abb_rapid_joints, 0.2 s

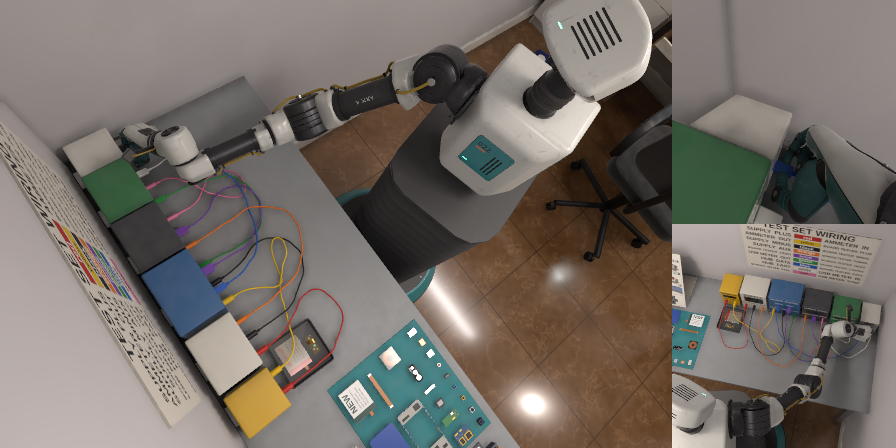R joints 29 37 50 -11 -60 105, 484 -692 35, 39 -17 -90, -26 -96 7, 4, tips 18 33 107, 18 59 108, 6 45 63, -10 43 55, -22 42 51. Torso joints 334. Base. Camera 661 -114 1118, -34 -5 -94, -61 77 18
MoveAbsJ [29.0,36.6,49.8,-11.5,-59.9,104.9], vmax, fine, tool0;
g_MoveTo 4.4;
Set_thumb [18.1,32.7,106.5];
Set_index [18.4,59.3,107.8];
Set_middle [6.4,44.9,62.9];
Set_ring [-10.0,43.4,55.4];
Set_little [-22.0,41.7,50.9];
Set_torso [334.5];
Set_base [0.0,0.0,0.0];

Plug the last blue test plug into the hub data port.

MoveAbsJ [30.0,36.3,48.7,-12.0,-59.3,104.7], vmax, fine, tool0;
g_MoveTo 0.0;
Set_thumb [21.4,50.2,97.2];
Set_index [22.3,41.9,96.0];
Set_middle [6.4,44.9,62.3];
Set_ring [-10.1,43.0,55.5];
Set_little [-21.2,40.8,51.5];
Set_base [-0.1,0.0,0.0];
